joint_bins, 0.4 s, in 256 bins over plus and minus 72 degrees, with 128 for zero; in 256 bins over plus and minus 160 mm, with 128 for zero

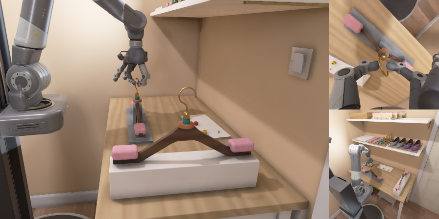R joints 12 9 35 115 -25 68 -114, 478 152 199, 0 0 -100, -52 86 0, 16, tips 0 -23 158, 30 124 157, 0 15 160, -30 125 157. Torso joints 710. Base. Camera 292 -1016 470, 26 91 -32, 96 -26 2

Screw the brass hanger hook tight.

127 128 127 128 128 127 138 7 128 130 126 128 127 129 128 122 125 128 127 129 128 128 128 128
